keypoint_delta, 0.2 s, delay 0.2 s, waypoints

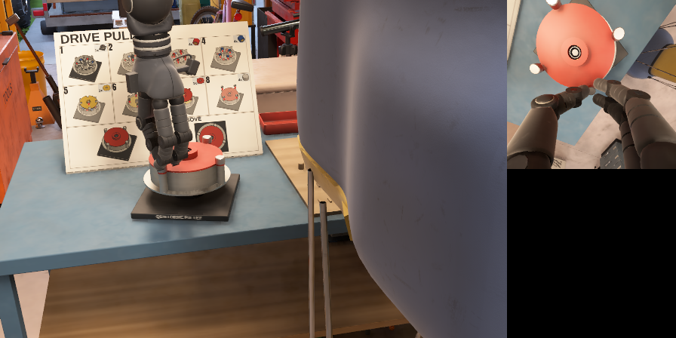R -166 414 968, 1 100 1, 60 0 -80, 5, tips 0 -14 177, 15 13 178, -15 13 178. Camera 534, -1 42 91, 100 2 0

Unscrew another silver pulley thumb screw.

R501500496518500500482500499t500500500i500500500m500499500
